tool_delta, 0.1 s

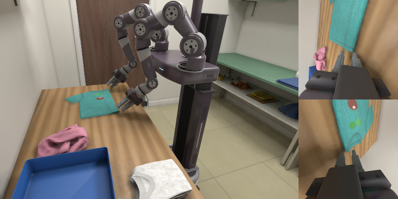R -254 505 1189, -70 68 -23, -62 -74 -27, 24. L -131 505 878, -74 67 -12, 61 73 31, 26. Base. Camera 1326, 2 45 89, 100 -5 0

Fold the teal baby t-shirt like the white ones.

R499509494508492496503 L496490494492505497500 B500500500
